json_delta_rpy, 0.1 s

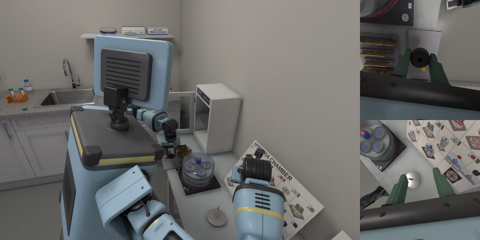R 427 -314 291, 43 39 -81, 66 -75 -1, 50. L 392 188 77, 1 -2 -100, -90 43 -2, 35. Base. Camera -72 -628 850, 47 74 -49, 85 -53 2

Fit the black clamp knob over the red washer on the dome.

{"left": {"position": {"x": 5.2, "y": -10.6, "z": 17.8}, "rotation": {"roll": 0.0, "pitch": 0.0, "yaw": 1.5}, "grip": 0.26}}
